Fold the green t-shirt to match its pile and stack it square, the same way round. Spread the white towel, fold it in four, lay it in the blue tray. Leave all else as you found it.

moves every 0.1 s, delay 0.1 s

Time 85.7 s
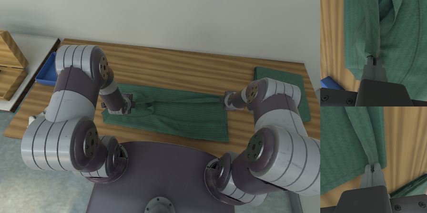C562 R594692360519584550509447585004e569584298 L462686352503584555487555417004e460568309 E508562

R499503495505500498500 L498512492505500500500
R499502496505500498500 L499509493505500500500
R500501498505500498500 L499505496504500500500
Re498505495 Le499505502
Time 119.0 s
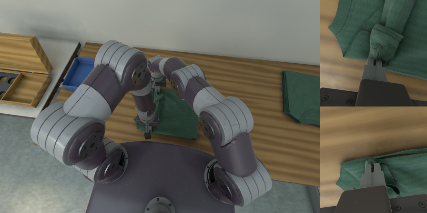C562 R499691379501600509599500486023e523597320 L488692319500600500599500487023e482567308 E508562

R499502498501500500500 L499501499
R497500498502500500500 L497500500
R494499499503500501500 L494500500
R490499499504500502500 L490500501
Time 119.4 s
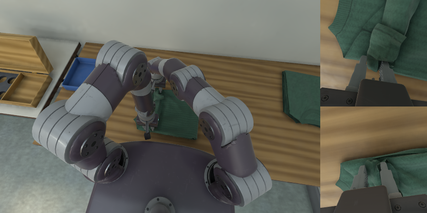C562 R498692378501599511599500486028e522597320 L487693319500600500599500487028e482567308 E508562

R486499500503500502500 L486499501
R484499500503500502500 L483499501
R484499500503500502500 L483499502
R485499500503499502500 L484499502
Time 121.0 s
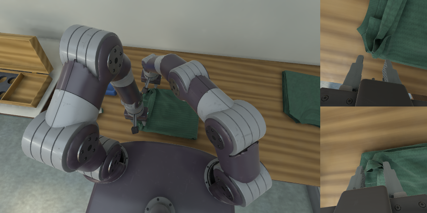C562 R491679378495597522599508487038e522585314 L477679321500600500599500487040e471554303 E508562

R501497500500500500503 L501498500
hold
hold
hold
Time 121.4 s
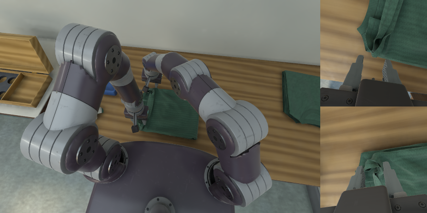C562 R491678378495597522599508488038e522585314 L477678321500600500599500487040e472553303 E508562

hold
hold
hold
B500496500
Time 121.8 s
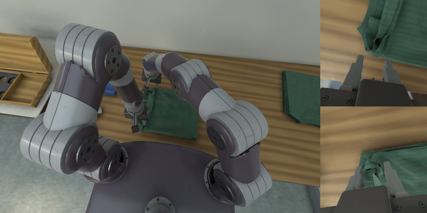C562 R491678378495597522599508488041e522585314 L477678321500600500599500487040e472553303 E508562

B501485500
B501470500
B501456500
B502448500
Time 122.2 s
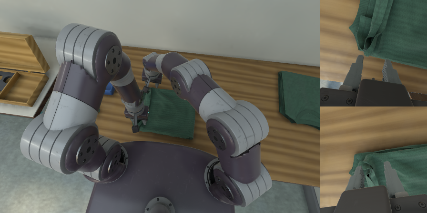C562 R493678378496597522599507487041e525585313 L479678321500600500599500487040e474553303 E508562

L503498498 B502445500
B502448500
B502456500
B501469500
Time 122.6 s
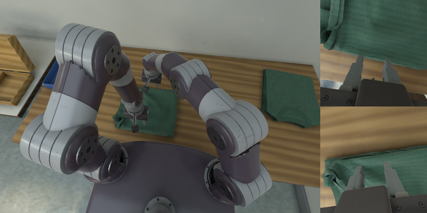C562 R490678378495597522599508487041e518585314 L476678321500600500599500487040e468553303 E508562

B500485500
hold
hold
hold
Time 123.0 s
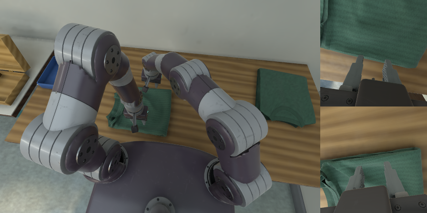C562 R490678378495597522599508488041e521585314 L476678321500600500599500487040e471553303 E508562

R502499499
hold
hold
hold
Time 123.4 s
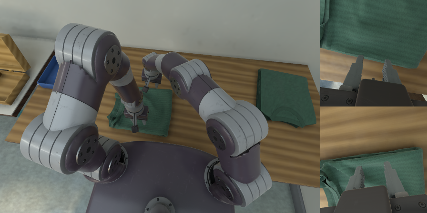C562 R491678378495597522599508487041e521585314 L477678321500600500599500487040e471553303 E508562

hold
R502500499499500501500 L503500499500500501500
R506500498497500502500 L506501498500500502503
R510501497497500502500 L511502497501500503500
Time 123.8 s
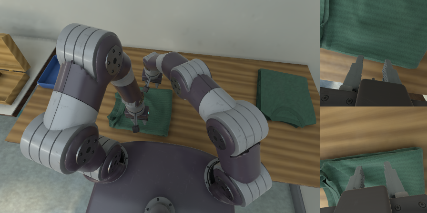C562 R492678378494598521599508487041e522585314 L478678321499600500599501487040e472553303 E508562

R513503497497500502503 L516503496501500503500
R517504496497500501500 L520504495500500502500
R519504496496500501500 L522505494500500502500
R521505496496499502500 L524505494500500502500
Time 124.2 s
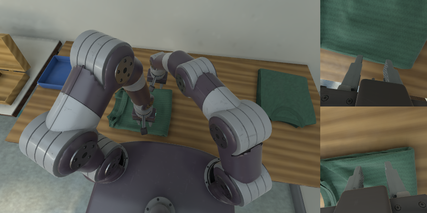C562 R499680377492598515599510487044e527585316 L486680320494600501599506487043e479557301 E508562

R523505496497499502500 L526506494500500502503
R523505496497500502500 L526506494500500502500
R522505496497500502504 L526506494500500502500
R521505496497500501500 L525506494500500501500
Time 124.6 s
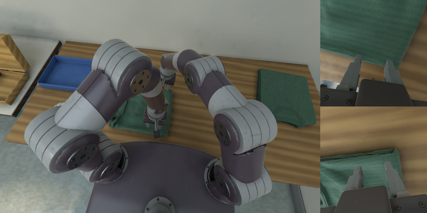C562 R507682376488599511598513487044e531584317 L495683318490599501599510487046e485559299 E508562

R520505496496500501504 L523506494500500501503
R517504496496500501500 L520505495500500502500
R514503497497500502500 L516503496500500502500
R510502497497500502500 L511502497500500502500
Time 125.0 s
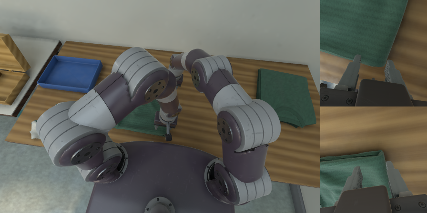C562 R515685374486599506598514487049e536585318 L505685316486599502598514487049e493563298 E508562

R506501497497500501500 L507502498501500502500
hold
hold
R499499499500500500500
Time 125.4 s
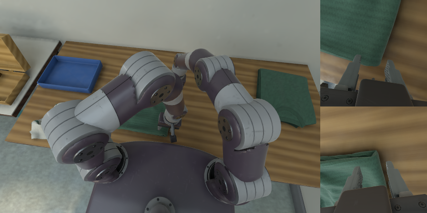C562 R517685374485599502598515486049e538586319 L507686316484599502598516487049e496565298 E508562

hold
hold
R499502500 L500502499
R498506501 L499506499
R497510502 L499510499
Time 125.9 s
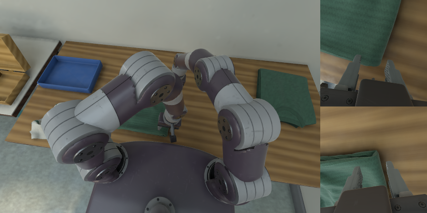C562 R517686374485599502598516486049e538586320 L507686316484599502598516487049e496565298 E508562

R496513502 L499513499
R495514501 L498514499
R496513500 L498513499
R498511500 L499511499
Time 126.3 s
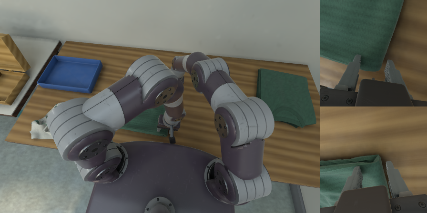C562 R515691375485599502598515486049e537591321 L507692316484599502598516487049e498570299 E508562

R499509499 L499510499
R499508500 L500509499
R499508499 L499508499
R499505499 L500506500
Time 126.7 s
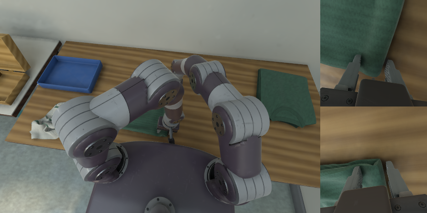C562 R515696375485599502598515486049e536595323 L506697316484599502598516487049e499574301 E508562

R499503499 L500504499
R500502499
hold
hold
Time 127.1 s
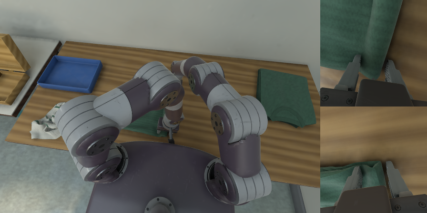C562 R515698375484599503598516486049e536596323 L506699316484599502598516487049e500576301 E508562

hold
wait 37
R500501498500500500493 L499500499500500500493
hold
R500500499
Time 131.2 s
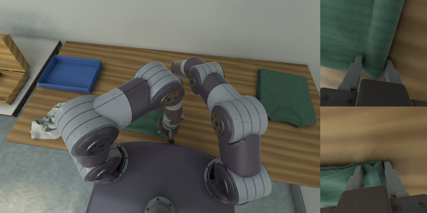C562 R514698375484599503598516486042e536596323 L506699316484599503598516487042e500575301 E508562

L500500499500500499497
hold
hold
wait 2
R501501498499500499491 L500500499500500500493
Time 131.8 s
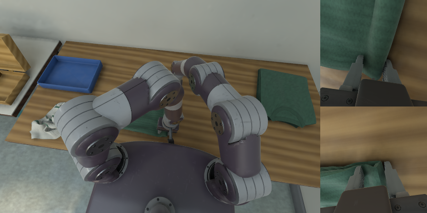C562 R514698376484599503598516486042e536596323 L506698316484599503598516487040e500575301 E508562

hold
hold
hold
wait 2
R501500499500500500490 L501500499500500499490
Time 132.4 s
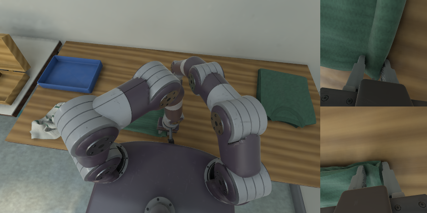C562 R514698376484599502598516486034e536596323 L506698316484599503598516487033e500575301 E508562

L501500499500500499490
hold
hold
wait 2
R500501498500500499490 L500501500500500500491
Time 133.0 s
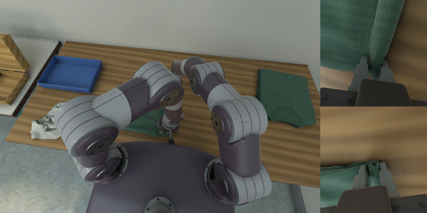C562 R515697376484599502598516486025e537596323 L506698316485599503598516487024e500575301 E508562

hold
L499501499
R501501499
hold
R501501499500500500496 L500501499500500500496
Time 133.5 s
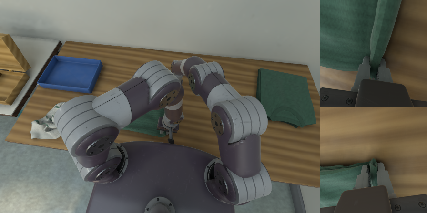C562 R514697376484599502598516486017e536596323 L506698316484599502598516487017e500575302 E508562

R501501499500500500490 L500501499500500500490
R501501499500500499492 L499501499500500500493
hold
hold
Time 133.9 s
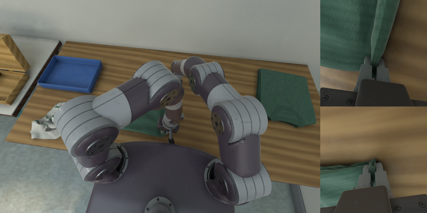C562 R514697376484599503598516487011e536596323 L506698316484599503598516487012e500575302 E508562

R501501499500500500494 L499502499500500500494
hold
R501501499500500500495 L499501499500500500495
R500501499500500499495 L499502499500500500495
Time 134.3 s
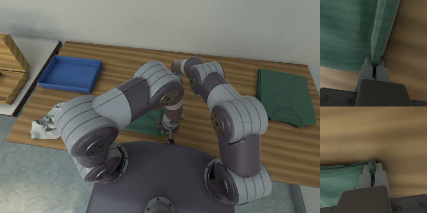C562 R514697376484599502598516487010e536596323 L506698316484599503598516486010e500575302 E508562

R501501499500500499495 L499502499500500500495
hold
hold
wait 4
R500499499500500499500 L499500499499499499500
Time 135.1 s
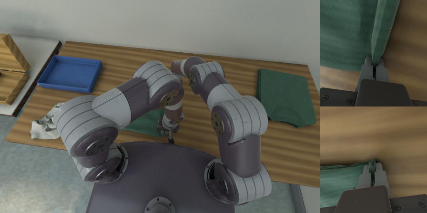C562 R514697376484599502598516487010e536596323 L506698316484599503598516486010e500575302 E508562

R500496499501500498500 L499496499499499498500
R498491500501500498500 L498492500500500498500
R497487500501500498500 L497488500500500498500
R496485500501500498500 L496485499500500498500
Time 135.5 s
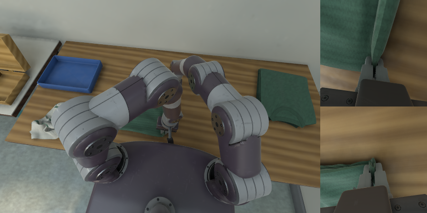C562 R514696375486599503598514487010e535594322 L506696316487599502598514487009e498573301 E508562

R496484499501500498500 L496484499500500498500
R496483500502500497500 L495483500499500498500
R495482501503501497500 L495483500499500498500
R493481501503501498500 L493481500500500498500
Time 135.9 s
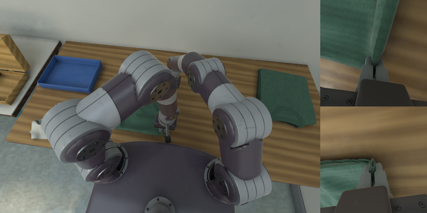C562 R513689375489599505599511487010e534589320 L504689316490600501599510487009e494566300 E508562

R492478500503500498500 L492478500
R492477500503500497500 L491477500500500499500
R491476500503500497500 L491477501499500498500
R491476501503500497500 L491476501
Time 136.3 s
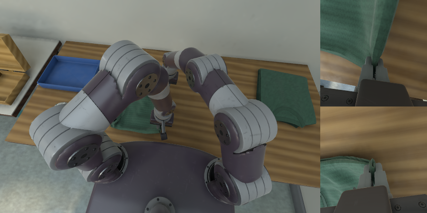C562 R509679376494599511599507487010e531581316 L500679317494600501599506487009e486556297 E508562

R491477501503500497500 L491477501500500499500
R491477500503500497500 L491478500500500499500
R492479500503500498500e497495496 L492480500500500498500e487484494
R493482500503500498500 L493482500
